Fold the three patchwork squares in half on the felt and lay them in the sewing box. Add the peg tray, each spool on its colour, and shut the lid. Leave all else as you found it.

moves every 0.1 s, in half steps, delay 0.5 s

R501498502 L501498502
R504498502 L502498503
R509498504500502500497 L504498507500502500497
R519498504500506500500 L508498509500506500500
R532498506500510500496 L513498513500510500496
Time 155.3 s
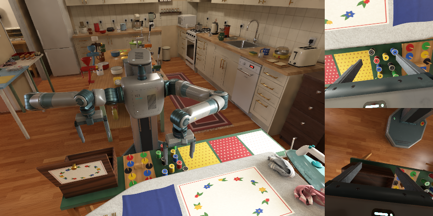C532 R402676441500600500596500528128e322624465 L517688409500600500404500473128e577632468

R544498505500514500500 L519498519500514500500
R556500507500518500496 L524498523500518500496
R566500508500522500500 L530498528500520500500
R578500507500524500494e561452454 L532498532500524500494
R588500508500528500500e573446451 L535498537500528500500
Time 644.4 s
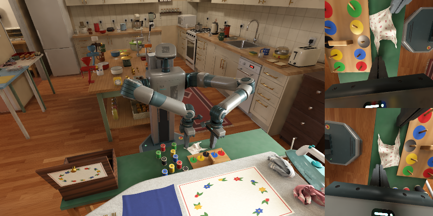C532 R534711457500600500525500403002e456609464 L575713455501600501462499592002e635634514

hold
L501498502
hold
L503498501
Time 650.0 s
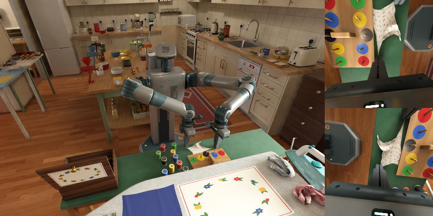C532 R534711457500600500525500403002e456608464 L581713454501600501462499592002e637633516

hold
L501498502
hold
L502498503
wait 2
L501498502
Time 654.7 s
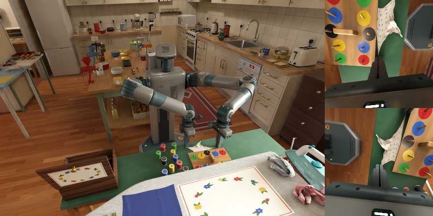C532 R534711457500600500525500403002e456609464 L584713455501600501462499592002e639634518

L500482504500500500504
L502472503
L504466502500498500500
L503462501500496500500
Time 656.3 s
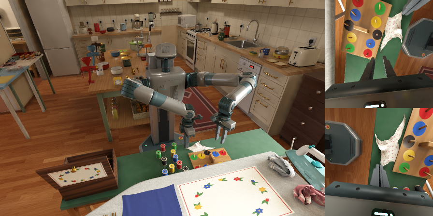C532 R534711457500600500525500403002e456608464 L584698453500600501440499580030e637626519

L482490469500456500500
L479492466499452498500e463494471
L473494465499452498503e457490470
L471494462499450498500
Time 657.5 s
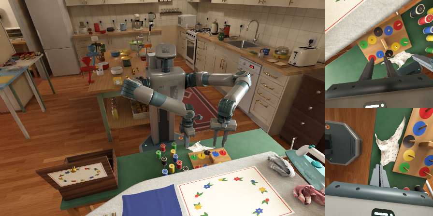C532 R534711457500600500525500403002e456609464 L577691437500600501401499515036e622621508

L490496488500486500500
hold
L496498498
hold
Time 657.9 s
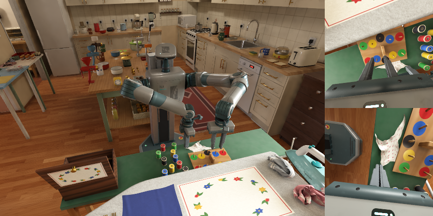C532 R534711457500600500525500403002e456608464 L572691431500600501400500492036e616620504

hold
L490510499
L483524496500500500497
L477542493
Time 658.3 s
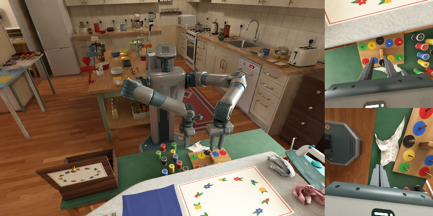C532 R534711457500600500525500403002e456608464 L570691428500600501402500482036e613620502

L479552492
L485558495
L492558498
L496550500
L498540504
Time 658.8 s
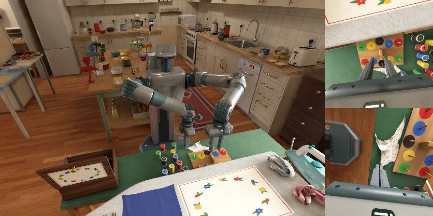C532 R534711457500600500525500403002e456608464 L569692428499600501402500482035e612621502

L499524503
L501512502e495506496
hold
L498500501500500500492
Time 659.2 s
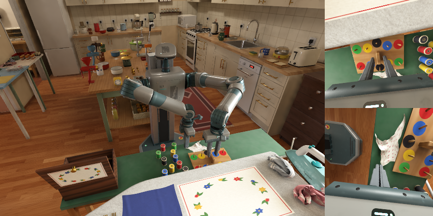C532 R534711457500600500525500403002e456608464 L566701427500600501402500482033e610626499

L498498501
hold
L499498503500500500491
hold
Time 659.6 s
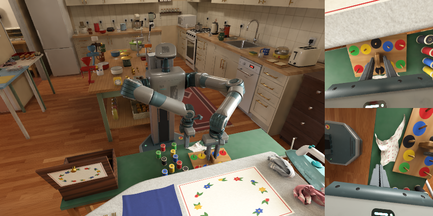C532 R534711457500600500525500403002e456608464 L566707427499600501402500482033e611629499

L499498503500500500492
hold
L499498503500500500493
L498498501500500500493
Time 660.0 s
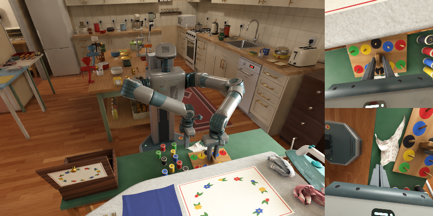C532 R534711457500600500525500403002e456608464 L566707427499600501402500482025e611628499

L498498501500500500493
hold
hold
hold
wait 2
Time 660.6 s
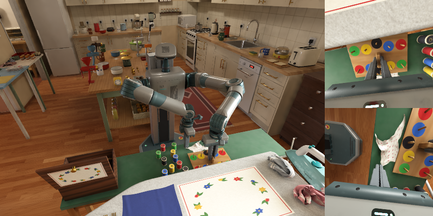C532 R534711457500600500525500403002e456608464 L566707427500600501402500482013e610628499

L499492503
L499488503
L499482503498498501500
L500480504497496499500
L500482507499492498500
L502486511500490500500
L502492515500484500500
L502494518500482500500
L502496518500482500500
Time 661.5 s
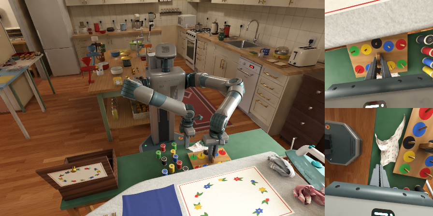C532 R534711457500600500525500403002e456608464 L566706427499600501402500482013e610628499

L501496513500484500500
hold
hold
L499496503
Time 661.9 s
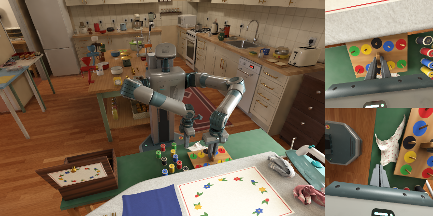C532 R534711457500600500525500403002e456608464 L566704428500600500403500476013e612626500

hold
hold
L499502503
L499508503
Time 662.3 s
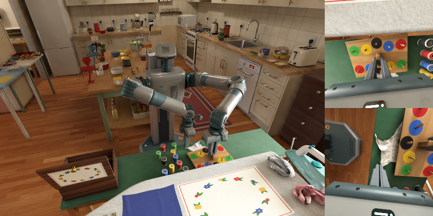C532 R534711457500600500525500403002e456608464 L567704430500600500405500467013e613625501

L499514503
L499516503500500500504
hold
L499506503500500500510
L498500501500500500506
L498500501500500500511
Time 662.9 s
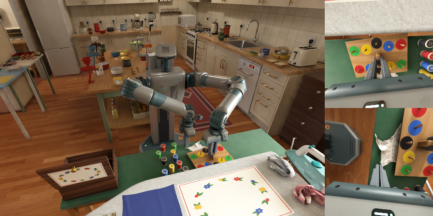C532 R534711457500600500525500403002e456608464 L567705430500600500406500467013e613626501

R499498503501502497500 L498492501
R499498503501502494500 L499484503500500500508
R498498501500500493500 L499470503e494486502
R498498501502500492500 L500458504500502500500e493478504
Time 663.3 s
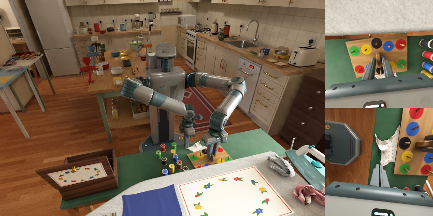C532 R534711457500600500525500403002e456608464 L567707430499600500406500467023e614627501

R499498503502500492500 L502444506500506500500
R499498503504500491500 L503438508500508500500
R499498503502500489500 L505442508500512500500
R498498501502500489500 L508454512500514500500
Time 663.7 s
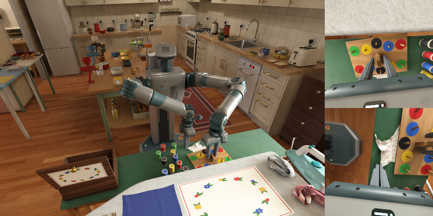C532 R534711457501600500524500403002e455608463 L567706430499600501406500467035e614627500

R500498500502500489500 L509470518500516500500
R500498500502500489500 L510484527500520500500
R499498503502500489500 L513494539500528500500
R499500503501500487500 L516498551500534500497
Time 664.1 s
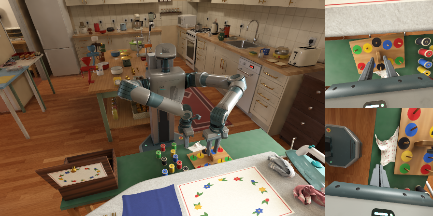C532 R534711457505600501525500403002e452610463 L567699431499600500405499469035e613622502

R499500503503500486500 L520498561500540500500e546496532
R499500503503500486500 L520498568500544500500
R499500503504500488500 L517498572500548500500
R499500503504500488500 L514498574500548500500
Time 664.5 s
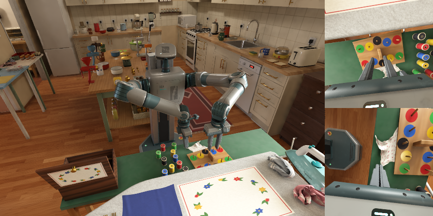C532 R534711457512599503525500403002e447611462 L569693433499600500403499477035e615620504

R501500502502500489500 L507498571500546500500
R501500502502500489500 L502500567502544499497
R501500502502500489500 L491504560500542500500
R498500501502500489500 L483510556501542502500e517506513
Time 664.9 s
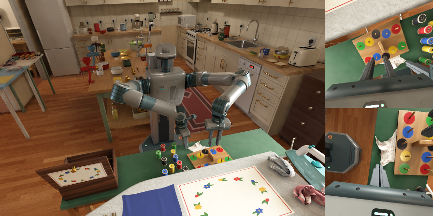C532 R534711457519598504525499403002e442613461 L571693442500600500400500498032e623619509

R498500501502500489500 L472520553499542503500
R498500501504500491500 L465530553499542503500
R499500503502500492500 L459538552497542502500
R501500502502500492500 L457544548497540502497
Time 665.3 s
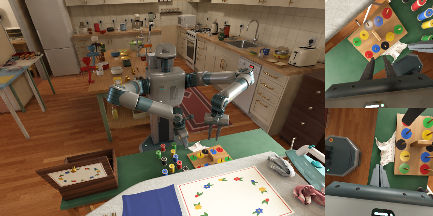C532 R534711457525597506525499403002e437616461 L573693453500600500403500525029e631619516

R501502502502500492500 L458544546495538503500
R501502502502500492500 L461540539496532505500
L470532531498526504500
L478524521499518503500
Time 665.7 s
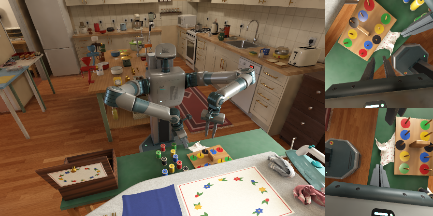C532 R534711457531595507525500403002e433618461 L569696462499600499412499547029e634620518

L487514513
hold
hold
hold
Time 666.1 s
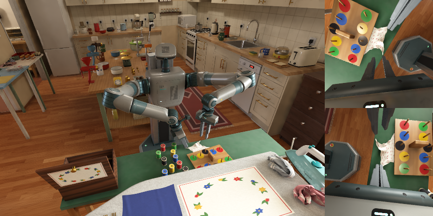C532 R534711457535593508525500403002e430620460 L563703469497600497424500565026e635624517

L497504499501502497500
L496512498502504496497
L493520497506506494500e476504477
L492524495506506494500
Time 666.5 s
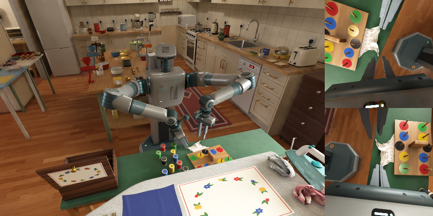C532 R534711457536593509525500403002e429621460 L560706471496600497429499571026e635626516

L495524496
L497522499
L500518500
L499512503
L499508503
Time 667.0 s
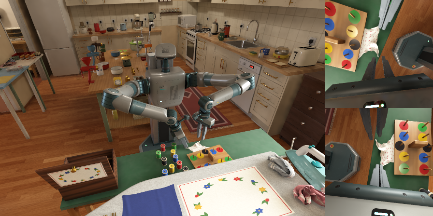C532 R534711457536593509525500403002e429621460 L559708471497600499431499572023e633627514

hold
hold
hold
hold
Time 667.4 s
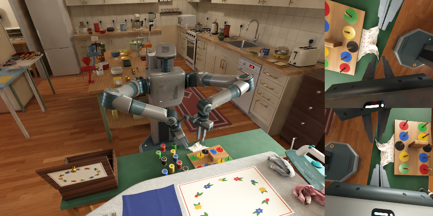C532 R534711457536593509525500403002e429621460 L559712470499600501432499573023e631628512

L500498500500500500494
hold
hold
hold
L501498502500500500495
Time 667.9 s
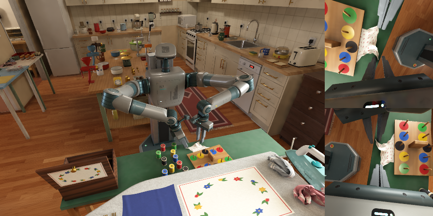C532 R534711457536593509525500403002e429621460 L559713471499600500432499573023e631629512

hold
L501498502500500500495
hold
L499500503500500500495
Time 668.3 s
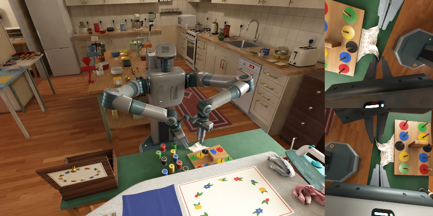C532 R534711457536593509525500403002e429621460 L559713470499600501432499573017e631629512

hold
hold
L501498502
hold
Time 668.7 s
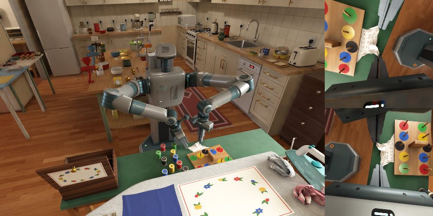C532 R534711457536593509525500403002e429621460 L559713470499600501432499573004e631629512

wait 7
L501496502
R499502503 L501496502500502500500
hold
L501498502
hold
R499502503499500503500 L502500503500502500500
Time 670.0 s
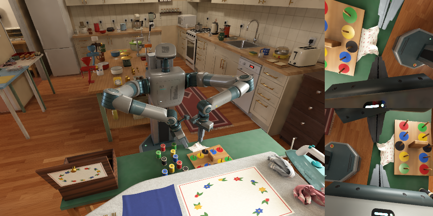C532 R534711457536593509525500403002e429621460 L559713470499600501432499573002e631629512

R500502504
L504498502
R499502506499500503500 L504498502500502500500
L504498502500504500500
R499502506500500504500 L504498502
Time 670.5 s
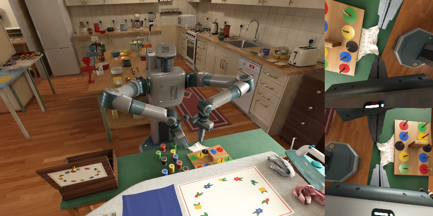C532 R534711457536593509525499403002e429621460 L559713470499600501433499574002e631628512

R499502506 L504498502500504500500
R499502506500498504500 L504498502
R499502506 L505498504500504500500
R499502506498498504500 L505498504
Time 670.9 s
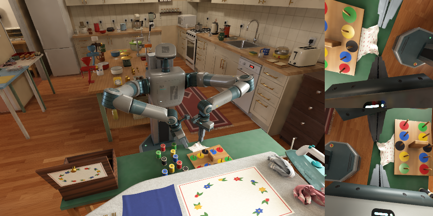C532 R533711457535593508525499403002e429620460 L560713471499600501433499575002e632629512

R497502507499500506500 L505498504499504498500
L505498504499504498500
R497502507500500504500 L505498504500504500500
R497502507500500504500 L507498503500504500500
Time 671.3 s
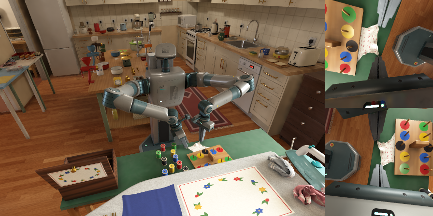C532 R533711457534594508525499403002e430620460 L560713471499600501435499576002e632629513

R497504507499500506500 L507498503500504500500
L507498503500506500500
R498502508499498506500 L505498504
L505498504500506500500
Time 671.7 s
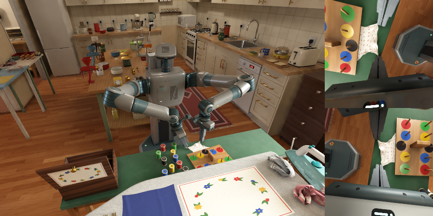C532 R533711457532595507525499403002e432619461 L561713471500600501437499577002e633629513

R498502508500498504500 L505498504
R497504507500500504500 L507498503500506500500
R497504507499500506500 L507498503
R497504507499500506500 L507498503500506500500
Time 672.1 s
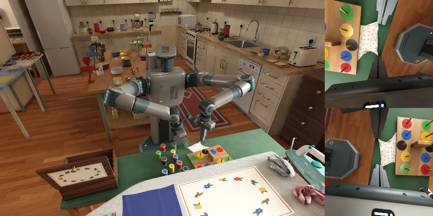C532 R533711458530595507525499403002e433618461 L562713471500600501439499579002e634629514

R497504507500500507500 L505498504
R497504507 L505498504500506500500
R497502507500500507500 L505498504
R497502507 L507498503500506500500
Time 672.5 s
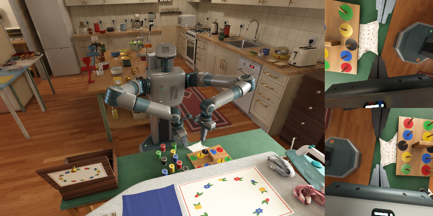C532 R533711458528596507526499403002e434617461 L563713472500600501441499581002e635629515

R495502508499498506500 L507498503
L508498505498506501500
R495504508499498506500
L505498504499506498500
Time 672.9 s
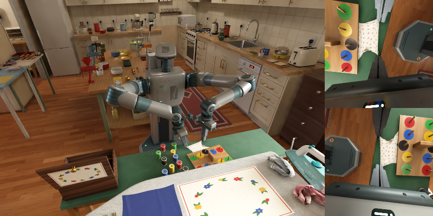C532 R533711459525597506526499403002e436616461 L564713472500600501443499582002e635630515

R497504507500500507500 L505498504
L507498503500504500500
R497504507 L507498503500504500500
R495502508500500504500e514496500 L507498503500504500500
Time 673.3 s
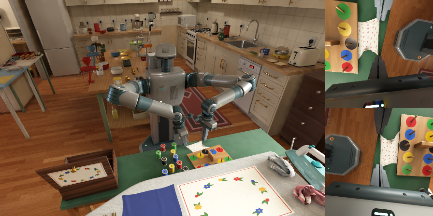C532 R533711459523597505527499404002e437615461 L566712472499600501446499584002e636630516

R495502508499500506500 L505498504500504500500
L505498504500504500500
R496504505499500506500 L505498504500504500500
R496504505 L505498504500504500500
